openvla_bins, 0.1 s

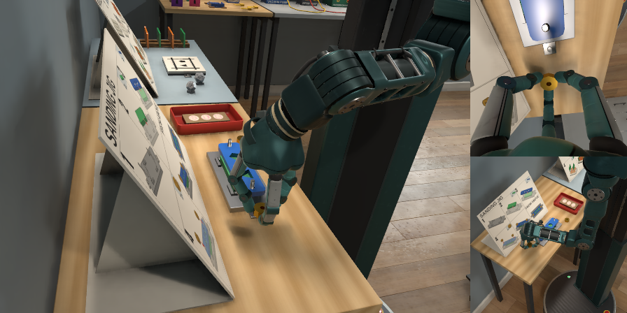R 45 85 608, -9 86 51, 91 28 -31, 23, tips 0 -20 152, 18 10 152, -16 9 152. Base. Camera 432, 9 -86 -51

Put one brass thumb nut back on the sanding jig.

127 116 131 129 118 122 14 128 128 128 128 128 128 128 128 128 128 128 128
